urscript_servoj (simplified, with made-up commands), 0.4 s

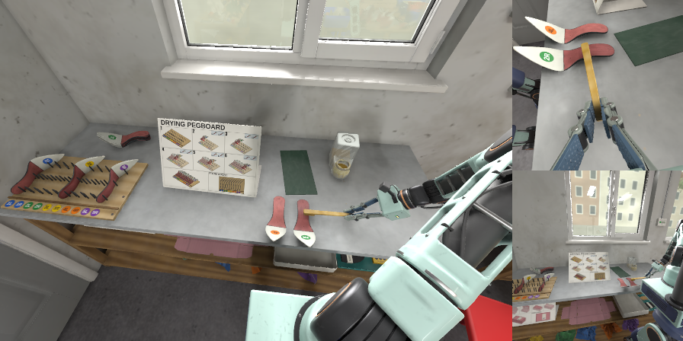R joints 48 59 7 93 31 58 20, 430 -173 47, 8 65 -76, 99 0 11, 13. Torso joints 402. Base. Head 6 49. Camera -2 142 756, 66 7 -75, 10 -99 0
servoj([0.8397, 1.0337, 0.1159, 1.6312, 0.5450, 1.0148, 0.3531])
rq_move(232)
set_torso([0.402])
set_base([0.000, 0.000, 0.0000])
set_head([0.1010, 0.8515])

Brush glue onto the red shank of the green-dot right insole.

servoj([0.8072, 0.9972, 0.1407, 1.7291, 0.5784, 0.9283, 0.3516])
rq_move(238)
set_head([0.0982, 0.8502])
